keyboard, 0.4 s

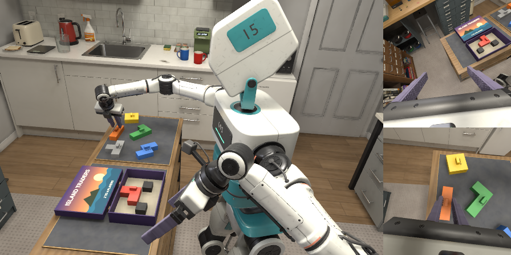R -359 785 1302, 7 90 44, 99 0 -16, 28. L -44 553 484, -58 81 12, 37 13 92, 128. Base. Camera 854, 3 51 86, 100 -5 0

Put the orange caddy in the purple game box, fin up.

R> f16
